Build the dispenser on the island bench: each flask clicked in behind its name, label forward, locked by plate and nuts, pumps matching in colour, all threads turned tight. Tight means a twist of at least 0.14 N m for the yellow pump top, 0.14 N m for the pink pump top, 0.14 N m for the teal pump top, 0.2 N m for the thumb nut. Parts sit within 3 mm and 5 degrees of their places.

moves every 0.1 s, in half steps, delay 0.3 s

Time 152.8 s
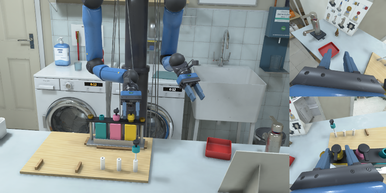C521 R490641546504554416400501495046e435613655 L566623561538557427411500454039e539607682

R501454502543504501500
R501454502551504500500
R501470504558504499500
R501494504562504500500
R501520502560506500500
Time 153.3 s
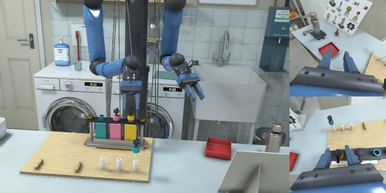C521 R490632546503576435400502499046e441612648 L566623561538557427411500454039e539607682

R499538503555506503500
R498546505546504502500
R498544507537504501500
R498532507526502501500
R498520505515502501500
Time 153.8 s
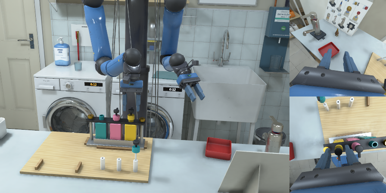C521 R490636547501599487400501504046e453604622 L566623561538557427411500454039e539607682

hold
R501502502
hold
hold
R500500500500500500460
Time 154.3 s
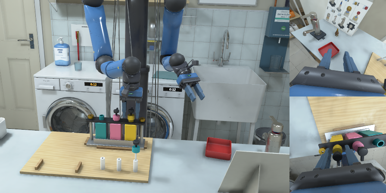C521 R490642548500600500400500506046e454601617 L566623561538557427411500454039e539607682

R500500500500500500460
R500500500500500500460
hold
R500498500500500500469
hold
R500500500500506500500
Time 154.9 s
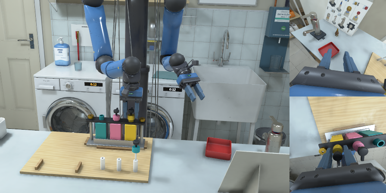C521 R490642548500600500400500506030e454601618 L566623561538557427411500454039e539607682

R500500500500534500500
R500500500500566500500
R500500500500588500500
R500500500500602500500
R500500500500606500500
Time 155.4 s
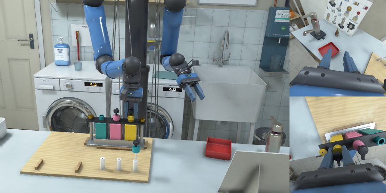C521 R490642548500600500403500524030e454601618 L566623561538557427411500454039e539607682

R500500500500608500500
R500500500500608500500
R500500500500608500500
R500500500500608500500
R500500500500606500500
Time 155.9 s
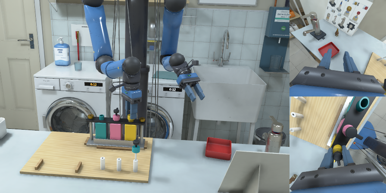C521 R490642548500600500456500590030e454601618 L566623561538557427411500454039e539607682

R500500500500606500500
R500500500500608500500
R500500500500608500500
R500500500500608500500
R500500500500608500500
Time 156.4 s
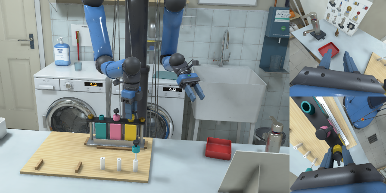C521 R490642548500600500554500584030e454601618 L566623561538557427411500454039e539607682

R500500500500606500500
R500500500500606500500
R500500500500608500500
R500500500500608500500
R500500500500608500500
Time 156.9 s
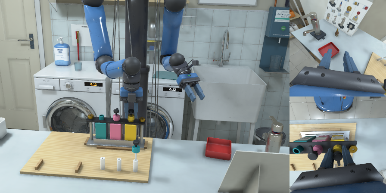C521 R490642548500600500600500498030e454601618 L566623561538557427411500454039e539607682

R500500500500608500500
R500500500500608500500
R500500500500606500500
R500500500500606500500
R502500499500608500500
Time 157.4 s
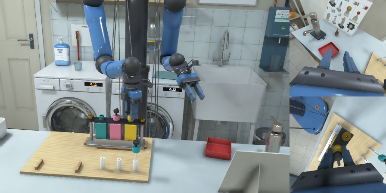C521 R490642548500600500550500413030e454601618 L566623561538557427411500454039e539607682

R502500499500606500500
R500500500500596500500
R500500500500580500500
R500500500500548500500
hold
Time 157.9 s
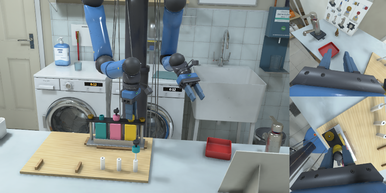C521 R490642548500600500453500412030e454601618 L566623561538557427411500454039e539607682

hold
R500500500500500500500
R502500499500500500526
hold
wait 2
R500500500
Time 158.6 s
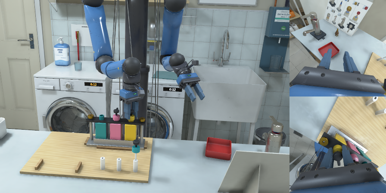C521 R490642548500600500423500436030e454601618 L566623561538557427411500454039e539607682

hold
hold
R496498506500494500500
R493496509500484500500
R493496509500464500500
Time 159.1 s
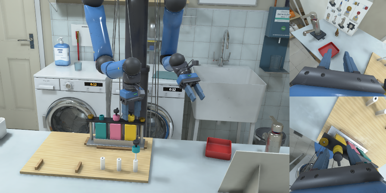C521 R490642548500600500423500436056e454601618 L566623561538557427411500454039e539607682

R496498506500444500500
R498500501500422500500
R500500500500406500500
R500500500500398500500
R500498500500396500500
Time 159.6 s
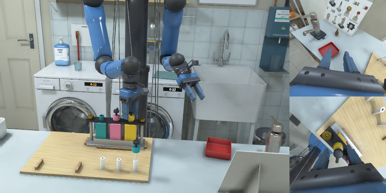C521 R489642550500600500457500410056e453602619 L566623561538557427411500454039e539607682

R500498500500396500500
R500500500500396500500
R500500500500396500500
R500500500500396500500
R500500500500396500500
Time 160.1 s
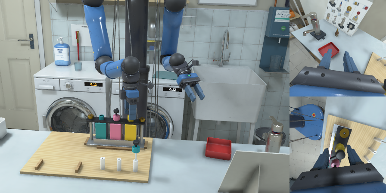C521 R489642550500600500552500414056e453602619 L566623561538557427411500454039e539607682

R500500500500396500500
R500498500500396500500
R500498500500396500500
R502500499500396500500
R503500497500398500500
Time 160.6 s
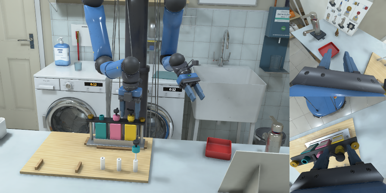C521 R489642550500600500599500487056e453602619 L566623561538557427411500454039e539607682

R506500493500406500500
R507502491500422500500
R504502494500454500500
R502500499500484500500
hold
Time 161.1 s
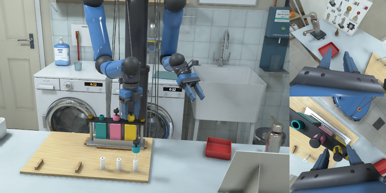C521 R490642549500600500565500576056e454601618 L566623561538557427411500454039e539607682

hold
R498500501500500500460
R498500501500500500460
R500500500500502500460
hold
R500500500500500500460
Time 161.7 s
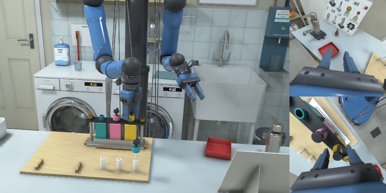C521 R490642548501600500559500581056e454601618 L566623561538557427411500454039e539607682

R500500500500500500470
R500500500500504500500
R500500500501532502500
R498500501501564502500
R498500501500588500500
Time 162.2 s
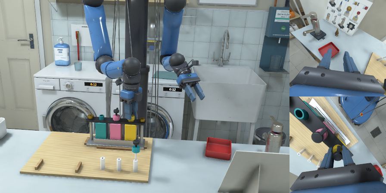C521 R490642548501600500560500580029e454601618 L566623561538557427411500454039e539607682

R498500501500600500500
R499500503501604502500
R501500502501604502500
R501500502500604500500
R501500502500604500500
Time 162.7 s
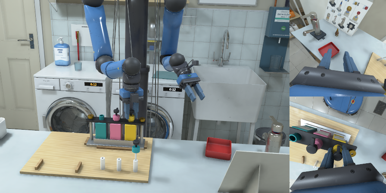C521 R490642548500600500598500520029e454601618 L566623561538557427411500454039e539607682

R501500502501604502500
R501500502500604500500
R501500502500604500500
R501500502500604500500
R501500502500604500500
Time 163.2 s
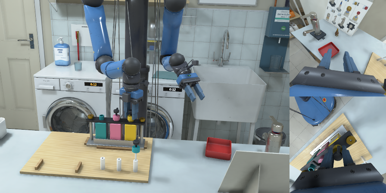C521 R490643548500600500577500437029e454601618 L566623561538557427411501454039e539607682

R501500502502606499500
R500500500502606499500
R500500500500602500500
R502500499500592500500
R502500499502578499500
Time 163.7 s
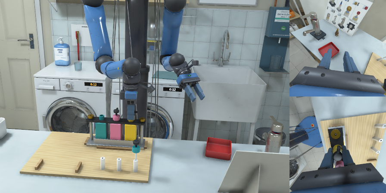C521 R490643548500600500488500401029e454602618 L566623561538557427411501454039e539607682

R502500499500546500500
R500500500500516500500
hold
hold
R500500500500500500527
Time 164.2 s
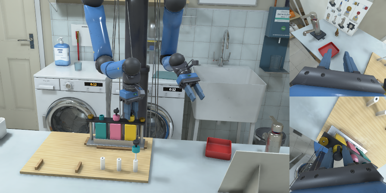C521 R490643549500600500423500436029e454601618 L566623561538557427411500454039e539607682

hold
hold
hold
hold
hold
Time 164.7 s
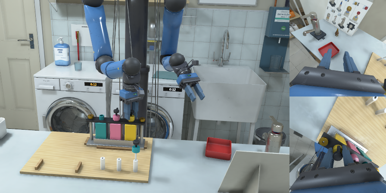C521 R490643549500600500423500437045e454602618 L566623561538557427411500454039e539607682

R501498497500496500500
R505494492500490500500
R505494490500474500500
R503496492500450500500
R501498497500426500500
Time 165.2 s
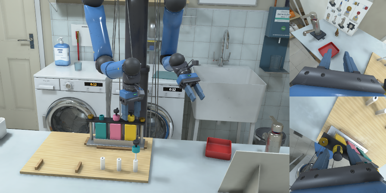C521 R490643548500600500423500436056e454601618 L566623561538557427411500454039e539607682

R500498500500404500500
R500500500500390500500
R500500500500386500500
R500500500502386499500
R500500500502386499500
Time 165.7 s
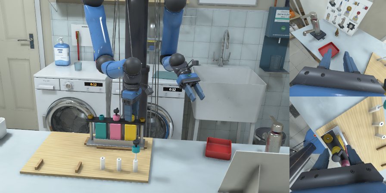C521 R491642547500600500470500405056e455600616 L566623561538557427411500454039e539607682

R500498500500386500500
R501500502500386500500
R501500502500388500500
R498500501500388500500
R498500501500386500500
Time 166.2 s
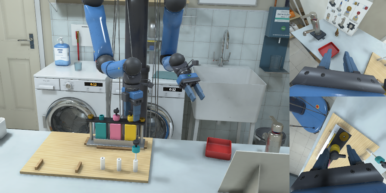C521 R491642546500600500578500437056e455600616 L566623561538557427411500454039e539607682

R500500500500386500500
R500498500500386500500
R500498500500386500500
R500500500500386500500
R500500500500386500500
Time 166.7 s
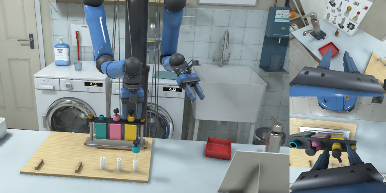C521 R491642547500600500596500529056e455600616 L566623561538557427411500454039e539607682

R500500500500386500500
R500500500500386500500
R500498500500388500500
R500498500500388500500
R500500500500386500500
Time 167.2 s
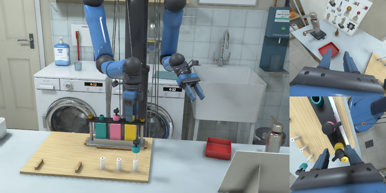C521 R491642547500600500519500598056e455600616 L566623561538557427411500454039e539607682

R500500500500386500500
R501500502500386500500
R500500504500386500500
R497500508500394500500
R495502510500406500500
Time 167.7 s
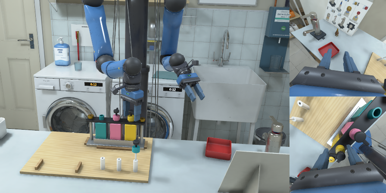C521 R491642547500600500422500562056e455600616 L566623561538557427411500454039e539607682

R497502508499432498500
R497500503500468500500
R498500501
hold
hold
